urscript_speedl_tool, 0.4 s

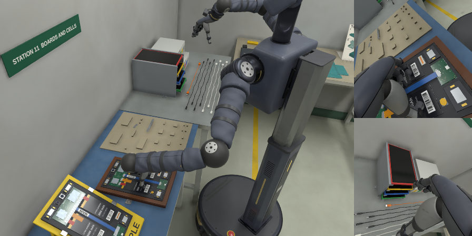R 156 529 1401, 0 100 0, -67 0 74, 96, tips 15 -12 123, 21 106 124, 4 106 125, -13 107 122, -28 104 102. L -90 926 757, 4 100 -6, -22 -5 -97, 42, tips 14 -8 118, 15 -87 119, 6 -43 74, -10 -40 65, -21 -39 59. Base. Camera 957, 3 61 79, 100 -5 0

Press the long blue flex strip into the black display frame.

speedl(in_tool([0.000, 0.000, 0.000, 0.00, 0.00, 0.00]), a=5) # right
rq_move(0) # right
set_thumb([0.000, 0.000, 0.000]) # right
set_index([0.000, 0.000, 0.000]) # right
set_middle([0.000, 0.000, 0.000]) # right
set_ring([0.000, 0.000, 0.000]) # right
set_little([0.000, 0.000, 0.000]) # right
speedl(in_tool([0.050, 0.031, -0.027, -0.09, -0.04, -0.01]), a=5) # left
rq_move(142) # left
set_thumb([0.000, 0.001, 0.003]) # left
set_index([0.000, 0.000, 0.000]) # left
set_middle([0.000, 0.000, 0.000]) # left
set_ring([0.000, 0.000, 0.000]) # left
set_little([0.000, 0.000, 0.000]) # left
set_base([0.000, 0.000, 0.000])
